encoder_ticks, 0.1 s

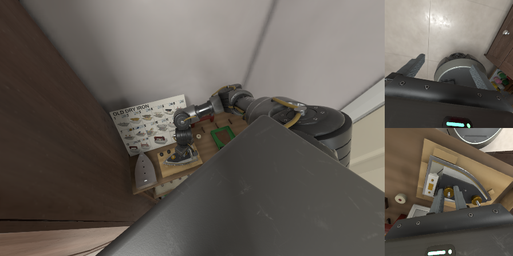R joints 53 35 -90 100 -72 -34 135, 396 -234 862, 1 0 -100, -24 97 0, 24. L joints 0 4 129 37 3 -41 118, -57 452 570, 0 0 -100, 93 -36 0, 110. Torso joints 924. Base. Head -40 55. Camera 106 -46 1609, 44 -37 -82, -64 -77 0
2647,2450,1026,3188,1231,1665,3588,24,2044,2092,3514,2472,2079,1587,3392,110,924,0,0,2048,1593,2673

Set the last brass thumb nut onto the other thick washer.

2660,2451,1003,3189,1247,1677,3550,39,2044,2092,3514,2472,2079,1587,3392,110,925,0,0,2048,1593,2673
